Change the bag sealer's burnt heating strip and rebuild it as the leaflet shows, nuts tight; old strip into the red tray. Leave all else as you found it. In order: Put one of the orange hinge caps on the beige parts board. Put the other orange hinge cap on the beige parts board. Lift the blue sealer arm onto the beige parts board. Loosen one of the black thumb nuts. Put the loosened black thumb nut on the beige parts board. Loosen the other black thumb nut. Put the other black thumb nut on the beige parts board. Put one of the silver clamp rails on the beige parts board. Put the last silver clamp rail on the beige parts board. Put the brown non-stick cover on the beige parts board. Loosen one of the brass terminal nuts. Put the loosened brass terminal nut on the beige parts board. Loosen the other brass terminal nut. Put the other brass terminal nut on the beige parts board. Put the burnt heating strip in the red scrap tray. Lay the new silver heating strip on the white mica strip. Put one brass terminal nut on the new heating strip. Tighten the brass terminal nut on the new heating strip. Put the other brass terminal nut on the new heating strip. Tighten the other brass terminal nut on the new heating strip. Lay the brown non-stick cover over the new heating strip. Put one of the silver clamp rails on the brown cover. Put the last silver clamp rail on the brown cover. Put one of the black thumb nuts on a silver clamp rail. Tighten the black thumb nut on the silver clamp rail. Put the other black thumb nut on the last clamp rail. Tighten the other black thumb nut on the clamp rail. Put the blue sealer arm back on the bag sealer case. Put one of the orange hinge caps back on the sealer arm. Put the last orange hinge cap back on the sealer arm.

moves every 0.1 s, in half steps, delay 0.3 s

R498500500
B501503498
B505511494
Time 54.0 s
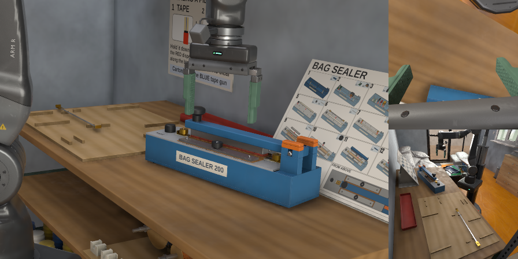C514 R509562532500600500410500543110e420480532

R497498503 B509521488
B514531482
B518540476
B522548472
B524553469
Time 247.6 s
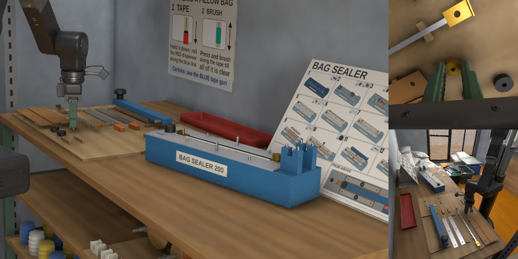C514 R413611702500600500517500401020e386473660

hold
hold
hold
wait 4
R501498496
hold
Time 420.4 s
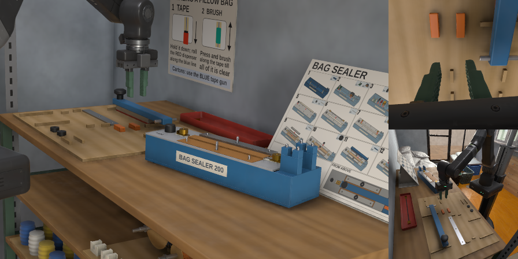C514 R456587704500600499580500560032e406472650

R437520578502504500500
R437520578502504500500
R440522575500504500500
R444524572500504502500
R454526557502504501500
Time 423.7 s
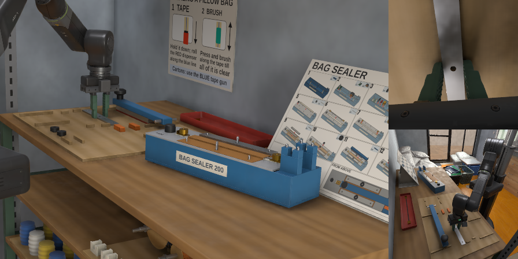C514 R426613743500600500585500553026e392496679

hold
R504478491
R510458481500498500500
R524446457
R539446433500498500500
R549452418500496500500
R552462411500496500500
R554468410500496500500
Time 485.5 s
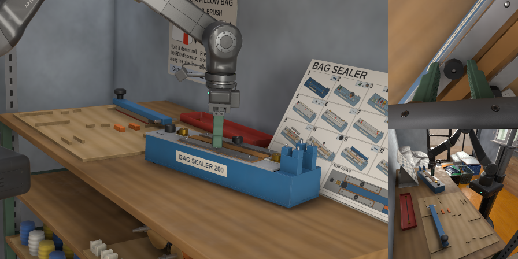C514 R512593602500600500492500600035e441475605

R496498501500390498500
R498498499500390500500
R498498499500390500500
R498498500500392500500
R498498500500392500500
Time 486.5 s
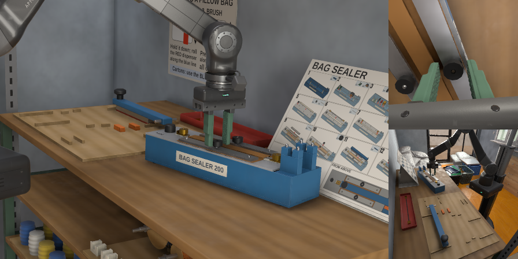C514 R512593602500600500419500442035e441475605

R498498500500480500500
hold
hold
hold
hold
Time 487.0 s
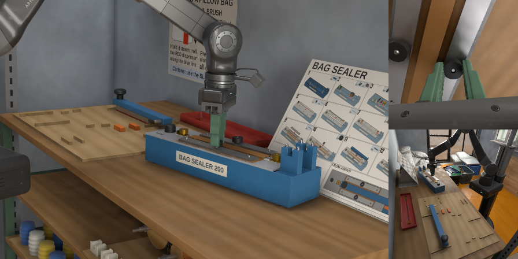C514 R512593602500600500466500406023e441475605

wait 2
R498498499500546500500
R498498499500594500500
R498498499500608500500
R498498499500610500500
R498498499500610500500
R498498499500610500500
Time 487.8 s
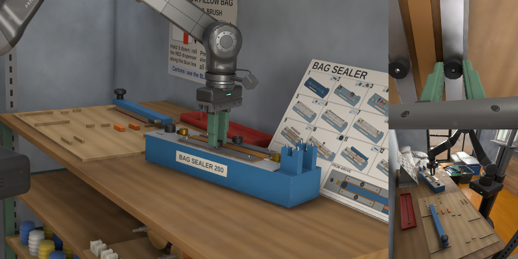C514 R512593602500600500428500431023e441475605

R498498499500610500500
R498498499500608500500
R498498499500608500500
R498498499500610500500
R498498499500610500500
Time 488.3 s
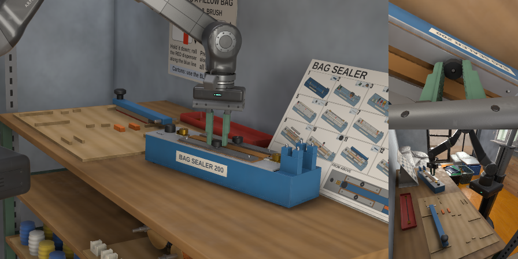C514 R512593602500600500404500529023e441475605

R498498499500610500500
R498498499500610500500
R498498499500610500500
R498498499500610500500
R498498499500608500500
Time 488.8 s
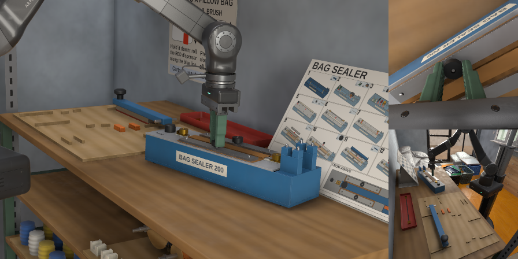C514 R512593602500600500479500598023e441475605

R498498499500608500500
R498498499500610500500
R498498499500610500500
R498498499500610500500
R498498499500610500500
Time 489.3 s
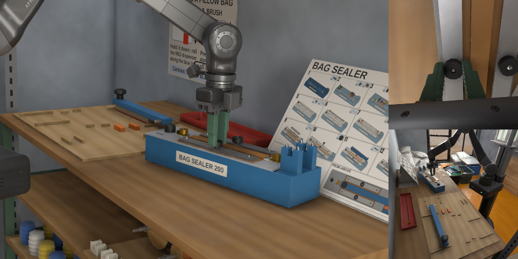C514 R512593602500600500574500567023e441475605

R498498499500610500500
R498498499500610500500
R498498499500610500500
R498498499500608500500
R498498499500602500512
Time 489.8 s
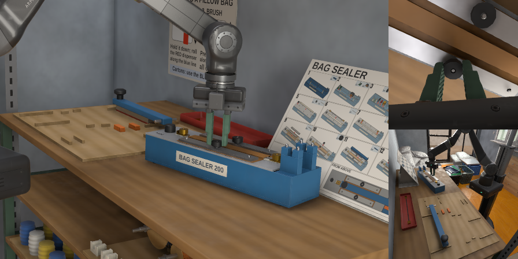C514 R512593602500600500595500468023e441475605

R498498499500564500500
hold
hold
R496498501500492500500
R496498501500452500500
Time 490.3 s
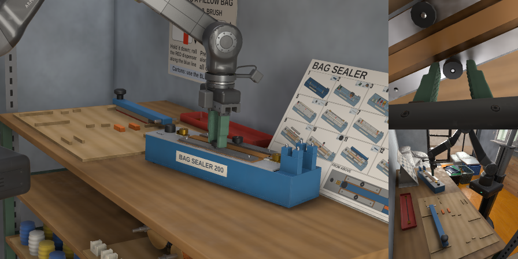C514 R512593602500600500542500409035e441475605

R496498501500412500500
R498498499500394500500
R498498499500390500500
R498498500502390500500
R498498500502390500500
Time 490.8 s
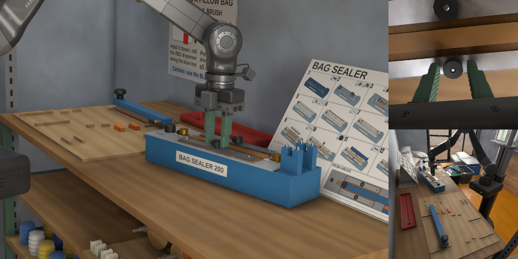C514 R512593602499600500578500437035e441475605

R498498499500392498500
R496498499500392498500
R496498501500390500500
R498498500500390500500
R498498500500390500500
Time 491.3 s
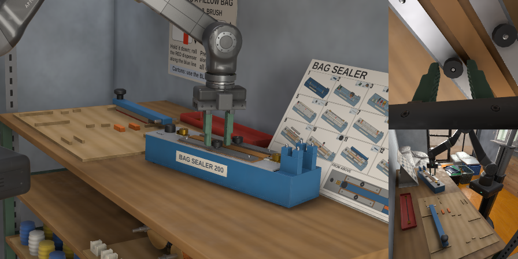C514 R512593602500600500593500537035e441475605

R498498499500390500500
R498498499500390500500
R498498500500392500500
R496498501500392498500
R496498501500390498500
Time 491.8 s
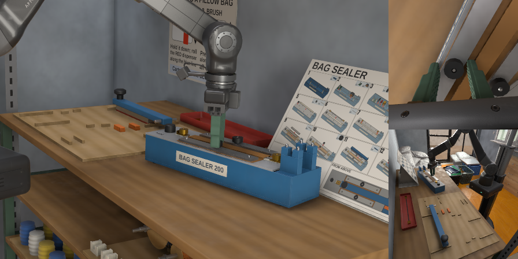C514 R512593602500600500513500599035e441475605

R498498499500390500500
R498498499500390500500
R498498500500390500500
R498498500500392498500
R498498500500392498500
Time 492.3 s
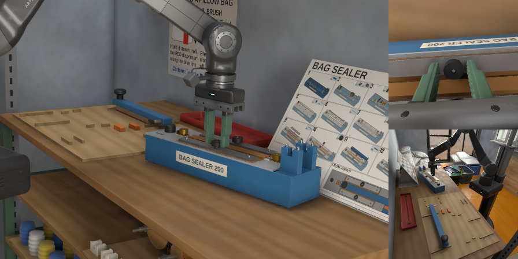C514 R512593602500600500420500560035e441475605

R496498499500390500500
R496498499500390500500
R498498500500390500500
R498498500500390498500
R498498500500398498465
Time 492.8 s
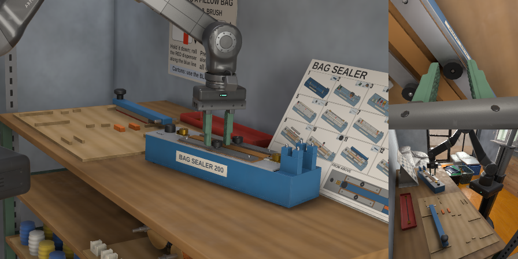C514 R512593602500600500408500460035e441475605

R498498499500438500500
R498498499500480500500
hold
R496498499
hold
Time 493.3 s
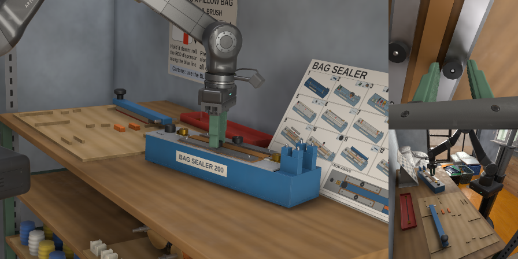C514 R512593602500600500466500406029e441475605

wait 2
R496498499500548500500
R496498499500594500500
R496498499500608500500
R496498499500610500500
R496498499500610500500
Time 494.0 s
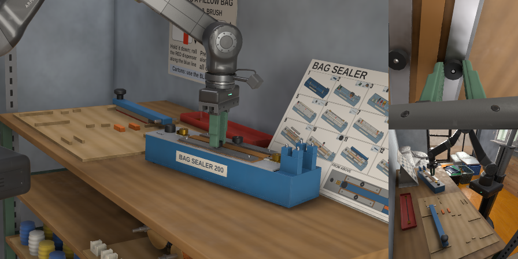C514 R512593602500600500444500417023e441475605

R496498499500610500500
R496498501500610500500
R498498500500610500500
R498498500500610500500
R498498500500608500500
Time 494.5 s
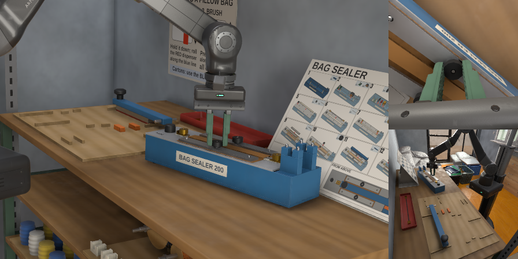C514 R512593602500600500400500509023e441475605

R498498500500608500500
R498498499500610500500
R498498499500610500500
R498498499500610500500
R500498498500610500500
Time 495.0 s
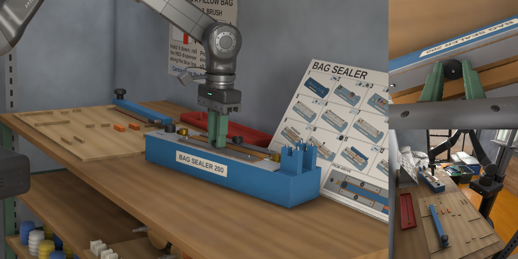C514 R512593602500600500458500591023e441475605

R500498498500610500500
R500498498500610500500
R500498498500610500500
R497498497500610500500
R497498497500608500500
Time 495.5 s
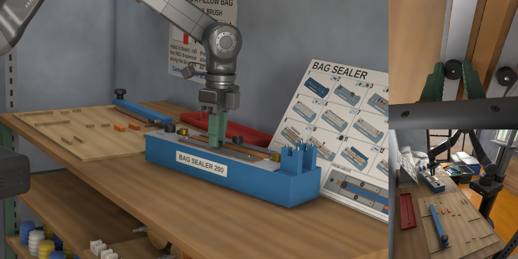C514 R512594602500600500559500581023e441475605

R497498497500608500500
R497498497500610500500
R497498497500610500500
R497498497500610500500
R497498497500610500500
